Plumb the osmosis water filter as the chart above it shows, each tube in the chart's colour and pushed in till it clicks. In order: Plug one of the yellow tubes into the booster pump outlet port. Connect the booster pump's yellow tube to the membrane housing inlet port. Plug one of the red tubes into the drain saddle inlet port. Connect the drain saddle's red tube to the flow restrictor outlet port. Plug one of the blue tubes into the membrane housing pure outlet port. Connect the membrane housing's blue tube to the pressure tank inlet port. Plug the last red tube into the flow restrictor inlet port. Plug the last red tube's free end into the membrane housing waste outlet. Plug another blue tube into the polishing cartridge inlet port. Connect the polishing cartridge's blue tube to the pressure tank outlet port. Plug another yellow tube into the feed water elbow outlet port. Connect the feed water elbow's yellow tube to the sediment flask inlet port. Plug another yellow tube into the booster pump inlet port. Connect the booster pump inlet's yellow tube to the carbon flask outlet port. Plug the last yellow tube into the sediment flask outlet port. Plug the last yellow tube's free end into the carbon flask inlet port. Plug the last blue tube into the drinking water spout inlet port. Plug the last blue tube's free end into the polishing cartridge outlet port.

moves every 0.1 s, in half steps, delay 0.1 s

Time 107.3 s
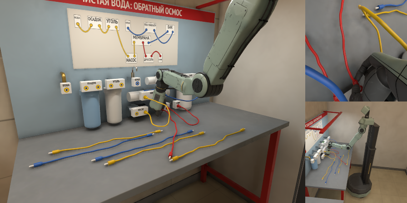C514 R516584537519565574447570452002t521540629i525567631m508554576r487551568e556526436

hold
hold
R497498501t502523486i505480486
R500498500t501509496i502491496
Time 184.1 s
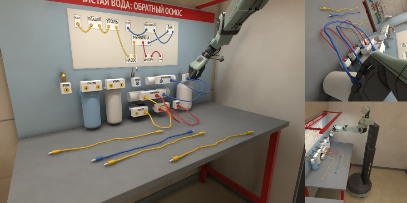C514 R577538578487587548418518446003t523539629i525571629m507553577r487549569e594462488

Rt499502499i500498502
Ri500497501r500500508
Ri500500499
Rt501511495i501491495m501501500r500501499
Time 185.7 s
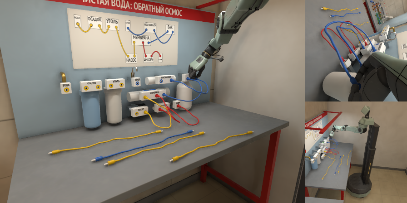C514 R576538578487587548418518445002t524540630i525568629m507554581r487549569e594460489

R484496512t501516492i502488494m500500499
Rt499500500i500499500m500500501r500499501
R484496512498506499500t500499500i500501500
Rr500500501
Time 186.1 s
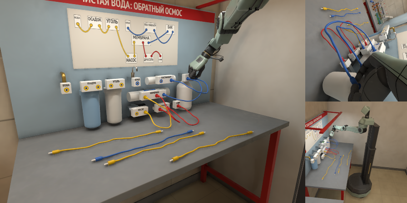C514 R576538578487587548418518445002t524540630i525568630m507554580r487550568e594461489

Rt500499500i500501500m501500500
R485498510t500498500i500502500
Rt500495500i499505500m501500501r500500501
Rt498502498i499501501m502499510r500499511
Ri500498502
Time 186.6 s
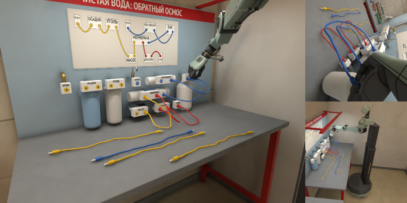C514 R576538578487587548418518445006t524537630i525569629m506554580r487550569e594460489

Rt499502499m501500507
Rt500501500i500499500
Rt501508497i501493496m501502501r500500499
Rt502519491i503485490m501501498r500500496
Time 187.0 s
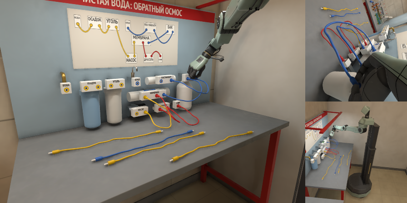C514 R577538578487587548418518445002t522539629i525569631m507551587r487549580e594460489

Rt503526485i505477484m501500497
Rt503526484m501500496r500500496
Rt503528483i505476483m501500496r500500497
R483496511t503528483m501500496r500500497e491508500
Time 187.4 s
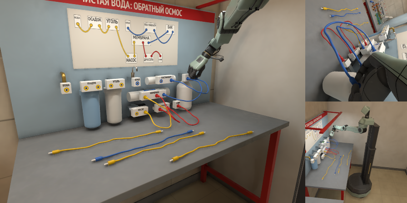C514 R576538578487586548418518445001t523540629i525568630m507552585r487549576e594460489

R484492512m501500496r500500497e491512500
Rr500501497
R484492512t504529481i505478484m501500496r500501497
Rr500501497
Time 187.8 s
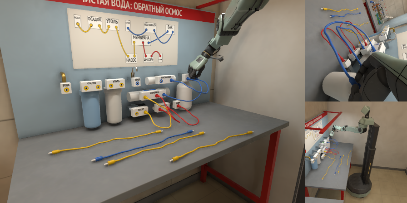C514 R576538578487587548419519445001t523539631i525567630m507553582r487549572e593463488

hold
Rm502500497r499501498
hold
Rt503528482i505479485m501500498r500501499
R481490515t501515493i502489494
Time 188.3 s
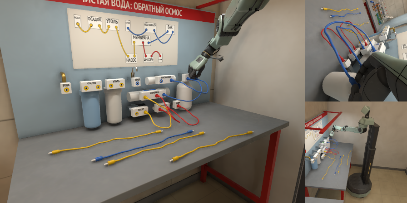C514 R576538578487587548419519445002t523539631i525566630m507554580r486551568e593463488

Rt500499500i500499500m500499500r501499501e491476509
R481490515i500501500r500499501
Rt500499500
Rt500499500i500502500m501500500
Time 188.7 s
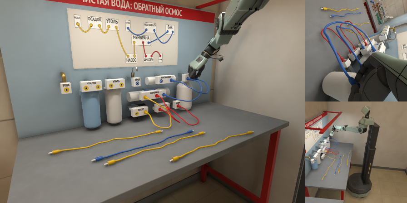C514 R576537578487587548419519445002t523538631i525566630m506554580r487550569e593461488

Rt500498500i500502500m501500500
Rt500494499i499506500m501500501r500500501
R482492513t500496499i499507500m501500503r500499506e490500501
R483492511t500500499m502498506r500499507e491512500
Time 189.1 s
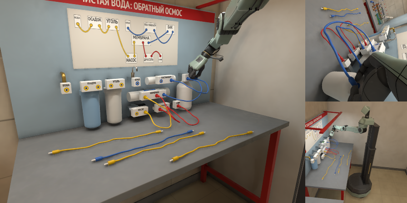C514 R576537578487586548419519445008t523534630i525571630m505554580r487550569e593461488

Rt499506499i500497501m503499509r500499509e490514497
Ri500496501m502500507
Rt499505499
Rt500504500i500495500
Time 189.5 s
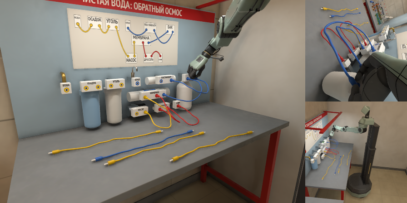C514 R576537578487586548419518445002t522539629i524570631m507551587r487549579e593465487

Rt500503500i500495500
Rt500498500i500495500
Rt500500499i500499499
Rt501510495i502490494m501502501r500500498
Rt503520489i504482487m501501498r500500496
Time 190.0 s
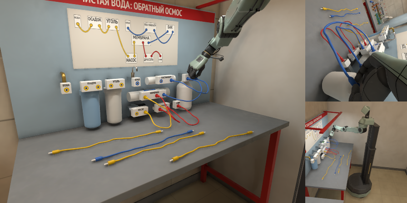C514 R576537578487587548418518445000t522540629i524567631m507551587r487549579e594465487

Rt504527484i506476482m502500496
R479494514r500500497
R479490514t504528484i506475482m502500496r500500497
R480488516r500500497
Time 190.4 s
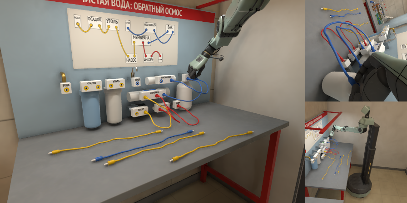C514 R576537578487587548419519445000t522541629i525566631m507552584r487549574e593464488

R479490518m501500496r500501497
Rr500501497
Rt503519489i504480487m502500496r500501497
Rt503516491i504482489m502501497r500501497
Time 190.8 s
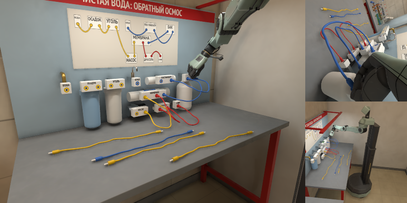C514 R575536577486586549419519444000t523549625i526561628m506552580r487550571e593462488

Rt502514493i503484491r500501498
R483494518t502512494i503486492m502501498r500501500
Rt502510495i502488493m502500500r500500501e490510497
R488490514t501503498i501497497m501500502r500499504
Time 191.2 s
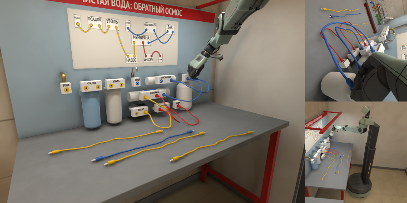C514 R575536577486586549419519444000t522549626i526561629m506553579r487551569e593462488

R492488507t500499501i499503500m501500503r500499506
R497490501t500492503i499511502m501499509r500499507
R505498491t500488503i498513502m501500509r500499506
R514502487t499486502i498513501m501500508r500499505
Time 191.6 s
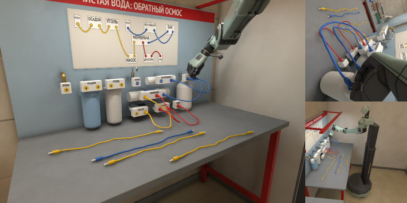C514 R575534578488586549418519446000t522544628i525568630m508552585r487549576e593473485

R516502488t500492500m500501506
R509500491t500497500i499503500m500500502
Rm500500499
Rt500501500
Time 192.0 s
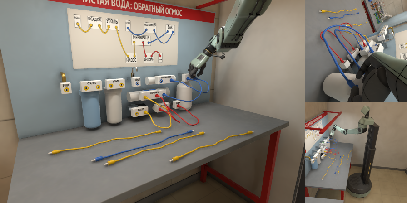C514 R578534575489587548417518447012t522534629i523578631m508552591r487549580e594478483

hold
R500500500
hold
hold
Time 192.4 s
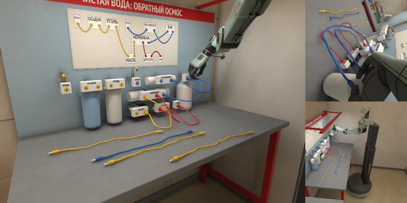C514 R578534575489587548417518447011t522535628i523578631m508552590r487549580e594478483

R500498500
Re500508500
R500498500e500516500
Re499520502
Re499522502
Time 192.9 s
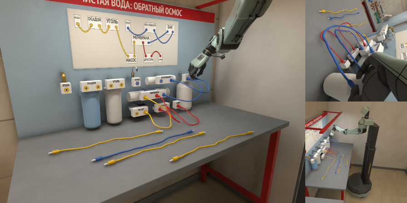C514 R578534575489587548417518447011t522535628i523578631m508552590r487549580e594479483

Re499526502
Re501528503
Re500528504
R500498500e500528504
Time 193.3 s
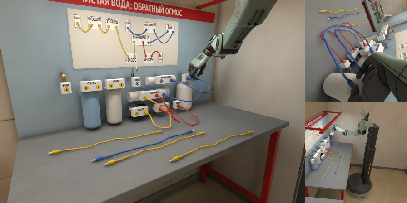C514 R578534575489587548417518447011t522535628i523578631m508552590r487549580e594485484

Re500528504
Re500528504
Re500526504
Re499524506
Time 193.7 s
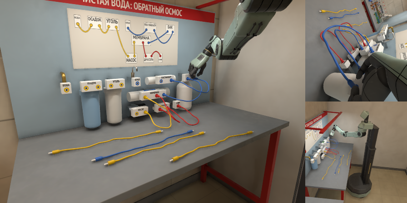C514 R578534575489587548417519447011t522535628i523578631m508552590r487549580e594493485

Re500522504
Re500520504
R500500500e500516504
R500502500e501512503
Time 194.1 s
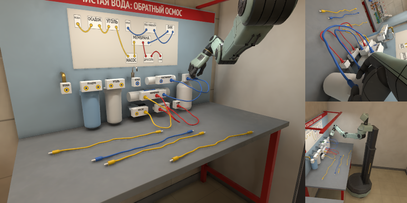C514 R578534576489587548417519447011t522535628i523578631m508552590r487549580e594497486

Re499508502
hold
hold
hold
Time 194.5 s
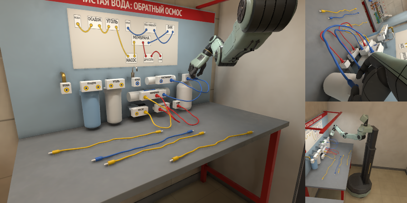C514 R578534576489587548417518447011t522535628i523578631m508552590r487549580e595499486

hold
R507522490t500501500i500499500
R514538483i500498499
R511530488t501508497i502492496m500500497r500500497
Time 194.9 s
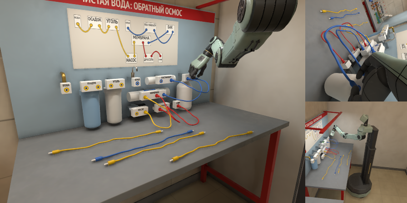C514 R579537574489587548417518447010t522536628i523578631m508552590r487549580e595500486

Rt500502500i500499500m499500500r500499500
Rt501504499i501496499m500500499r500500499
Rt501509496i501492496m500500497r500501497
Rt501513494i502487494r500500496
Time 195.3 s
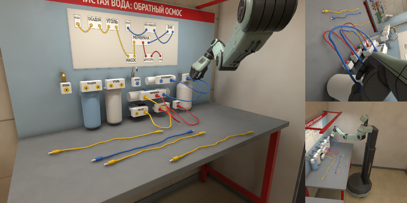C514 R580540573489587548417518447003t523540627i524573629m508552588r487548579e595504484

Rt499495502i499504502m500500502r500500502
Rt498492504i498508504m500500503
R501500498t498490504i498509505
Rt499501501i500498502m500500502r500500501
